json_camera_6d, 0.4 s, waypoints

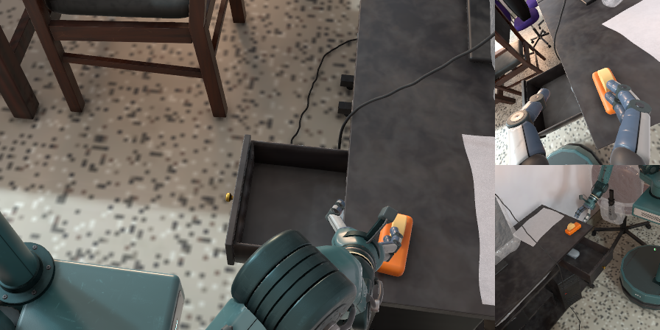R 184 89 1008, 28 -36 89, 85 52 -6, 78, tips 0 -46 122, 10 46 123, -10 45 123. Camera 1138, -3 -52 -85
{"arm": {"position": [0.184, 0.089, 1.008], "rotation": [0.441, -0.773, -0.456, 0.852, 0.520, -0.057], "gripper": 0.078, "thumb": [0.000, -0.046, 0.122], "index": [0.010, 0.046, 0.123], "middle": [-0.010, 0.045, 0.123]}}

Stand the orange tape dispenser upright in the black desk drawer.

{"arm": {"position": [0.229, 0.152, 0.995], "rotation": [0.176, -0.948, -0.266, 0.961, 0.224, -0.162], "gripper": 0.078, "thumb": [0.000, -0.047, 0.122], "index": [0.010, 0.046, 0.123], "middle": [-0.010, 0.046, 0.123]}}
